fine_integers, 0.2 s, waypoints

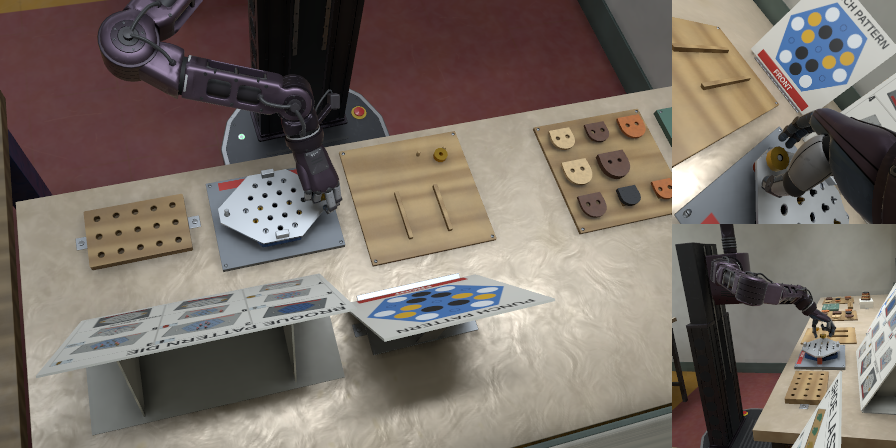R 461 -139 867, 0 0 -100, 97 23 0, 46, tips 13 11 104, 20 70 105, 5 69 105, -8 34 55, -18 33 50. Base. Camera 964 -362 1908, -38 20 -90, 29 95 9
46080,-13862,86741,-19528,-24561,50,4632,1285,1081,10439,1966,7034,10547,518,6913,10537,-847,3403,5522,-1782,3268,5012,0,0,0

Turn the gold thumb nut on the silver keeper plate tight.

46071,-13869,86740,-19529,-24561,48,3565,1303,1593,10461,1966,6534,10547,519,6494,10531,-861,3389,5352,-1756,3260,5019,11,10,2
